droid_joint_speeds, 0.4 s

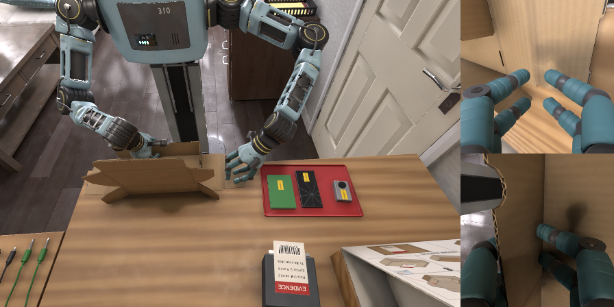R joints 35 17 -47 94 60 -115 58, 369 -64 819, -38 9 -92, 92 -1 -39, 0, tips 18 -7 129, 19 6 128, -19 8 129, -19 -6 130. L joints 67 64 -87 95 111 -52 -77, 491 213 845, 11 -58 -81, 10 82 -57, 15, tips 19 15 131, 19 -16 131, -19 -15 131, -19 15 131. Torso joints 682. Base. Camera 893 174 1478, -61 5 -79, 8 100 0

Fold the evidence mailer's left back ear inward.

[0.00, 0.00, 0.00, 0.00, 0.00, 0.00, 0.00, 1.00, 0.000, 0.000, 0.000, 0.000, 0.000, 0.000, 0.000, 0.000, 0.000, 0.000, 0.000, 0.000, 0.05, -0.78, 0.13, -1.16, 0.21, -0.18, -0.52, 0.87, 0.000, 0.000, 0.000, 0.000, 0.000, 0.000, 0.000, 0.000, 0.000, 0.000, 0.000, 0.000, 0.002, 0.000, 0.000, 0.000]
